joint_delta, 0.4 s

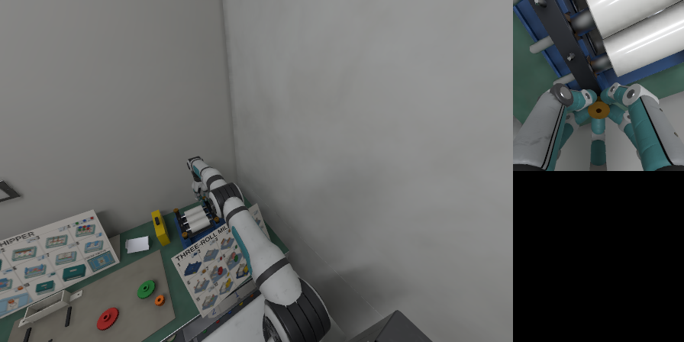R joints 0 73 34 0 73 -12, 809 -5 143, -1 0 -100, 98 19 -1, 19, tips 0 -17 146, 17 -6 146, 10 14 146, -11 14 146, -16 -5 146. Torso joints 745. Base. Camera 17 138 906, 67 -44 -60, -55 -83 0

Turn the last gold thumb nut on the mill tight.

R500499501503500983485t500512493i483508489m489485489r511487491l517503490 B500500500
